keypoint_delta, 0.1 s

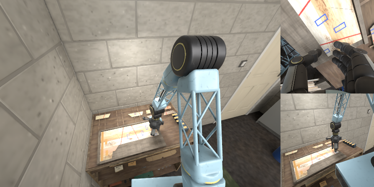R 120 804 517, 2 100 3, 32 -4 95, 34, tips 0 -30 176, 30 28 178, 0 28 178, -30 28 178. Base. Camera 885, 0 61 79, 100 0 0

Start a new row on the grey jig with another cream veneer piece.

R507500500519501507473499503t500500500i500500500m500500500r500500500
